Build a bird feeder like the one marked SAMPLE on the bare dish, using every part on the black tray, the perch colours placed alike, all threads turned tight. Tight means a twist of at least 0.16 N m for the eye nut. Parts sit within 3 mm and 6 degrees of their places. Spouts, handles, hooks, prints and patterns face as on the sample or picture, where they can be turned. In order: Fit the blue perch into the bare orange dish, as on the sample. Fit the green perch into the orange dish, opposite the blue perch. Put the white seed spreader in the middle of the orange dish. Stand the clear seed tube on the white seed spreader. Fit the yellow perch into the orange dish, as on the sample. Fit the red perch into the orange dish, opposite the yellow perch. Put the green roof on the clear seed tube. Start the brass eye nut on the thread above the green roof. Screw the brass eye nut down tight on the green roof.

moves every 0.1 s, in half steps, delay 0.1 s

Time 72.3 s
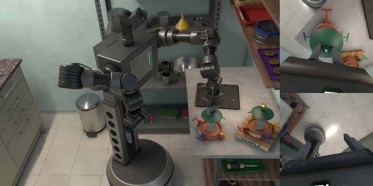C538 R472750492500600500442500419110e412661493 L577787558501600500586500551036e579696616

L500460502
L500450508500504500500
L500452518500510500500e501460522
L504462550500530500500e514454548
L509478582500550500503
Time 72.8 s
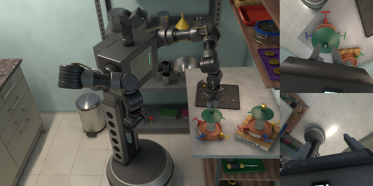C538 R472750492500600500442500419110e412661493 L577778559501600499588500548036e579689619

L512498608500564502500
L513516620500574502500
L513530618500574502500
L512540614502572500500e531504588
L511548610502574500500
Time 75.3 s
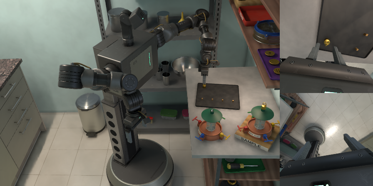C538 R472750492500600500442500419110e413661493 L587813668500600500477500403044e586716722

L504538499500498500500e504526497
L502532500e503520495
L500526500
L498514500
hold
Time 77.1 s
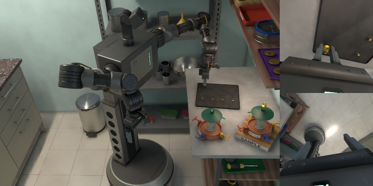C538 R472750492500600500442500419110e413661493 L588817666500600500484500401023e587720720

L489434406500434500500e541458414
L488440394500424502500e541454395
L489444390500422502500e535456386
L489446390500422500500e527454386
L491448388500422500500e515440378
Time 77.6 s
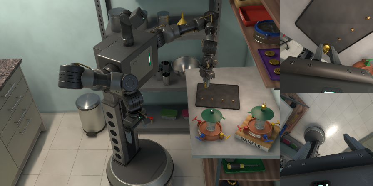C538 R472750491500600500442500419110e413661493 L585800640500600500546500411023e597710697

L492452385500422500500e506442382
L492454385500424500500e497456388
L494454383498426500500
L494458385498428500500e482460395
L494460385500426500500e473454391
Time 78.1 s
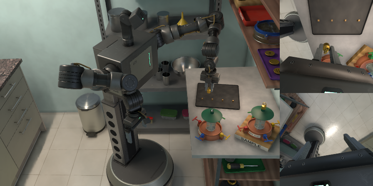C538 R472750492500600500442500419110e413661493 L583788608500600500593501463023e598697666

L495460387500426500500
L494460383498426500500
L494462383498426498500e457474401
L495464387500428498500e448472399
L495468401500436498500
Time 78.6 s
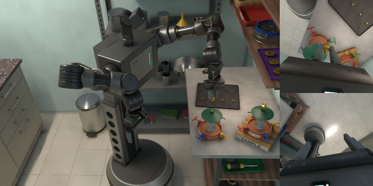C538 R472750492500600500442500419110e413661493 L581777577500600500595500530023e589688637

L494478415498446500500
L497488437498458500500
L498496460500472500500
L500498482500486500500
hold
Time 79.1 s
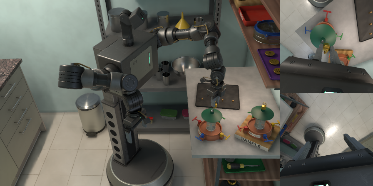C538 R472750492500600500442500419110e413661493 L580773559499600500576500565023e579689619

hold
hold
hold
L487508495500500498500
L474514491
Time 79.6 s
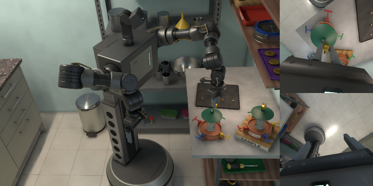C538 R472750492500600500442500419110e413661493 L580773559499600500575501566023e579689619

L478518494
L492520500
L498522500
L502518502500504500500
L502512502500534500500
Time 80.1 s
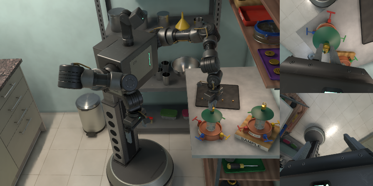C538 R472750492500600500442500419110e412661493 L576779558500600500576500566023e579692617

L500504500500568500500e491482498
L500504500500590500500
L500504500500600500500
L500504500500604500500
L500504500500606500500e484476493
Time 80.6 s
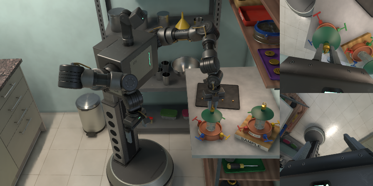C538 R472750492500600500442500419110e413661493 L577779558500600500600500501023e577689617

L500504500500608500500
L500504500500606500500
L500504500500606500500
L500504500500606500500
L500504500500606500500e493494495
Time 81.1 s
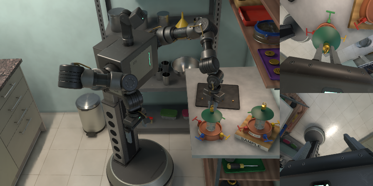C538 R472750492500600500442500419110e413661493 L577779558500600500556500417023e574683615

L498504500500606500500e500502498
L498504500500604500500e502504500
L498504500500606500500
L498504500500606500500e500502498
L498504500500606500500
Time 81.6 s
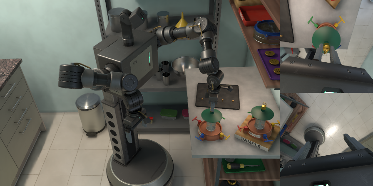C538 R472750492500600500442500419110e413661493 L577779557500600500463500407023e572681615

L498504500500606500500e502504502
L498504500500606500500e506510501
L498504502500604500500
L498504502500608500500e502502500
L498504502500606500500e504506501
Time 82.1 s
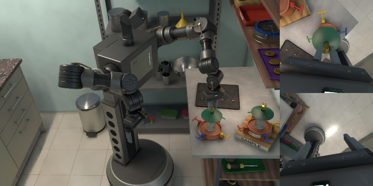C538 R472750492500600500442500419110e413661493 L577779557500600500402500479023e572681615

L498504502500604500500e500500500
L498504502500606500500e500502498
L498504502502606500500e500504498
L498504502502606500500e502506498
L500504502500604500500
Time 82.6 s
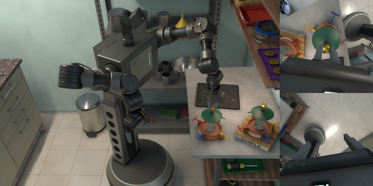C538 R472750492500600500442500419110e412661493 L577779557500600500428500569023e572681615

L500504502500598500500e500500500
L500504502500584500500
L500504502500550500500
hold
hold
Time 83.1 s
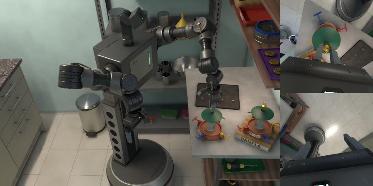C538 R472750492500600500442500419110e412661493 L576779557500600500488500599023e572680615

hold
L500500500
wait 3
L500500500500500500510
L500500500500500500509
hold
hold
L500502502500488500500
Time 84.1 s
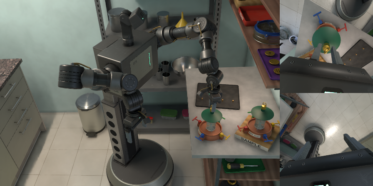C538 R472750492500600500442500419110e412661493 L576779557500600500488500599032e571680615

L500504502500454500500
L500504502500422500500
L502502500500404500500
L500500500500396500500
L500500500500394500500
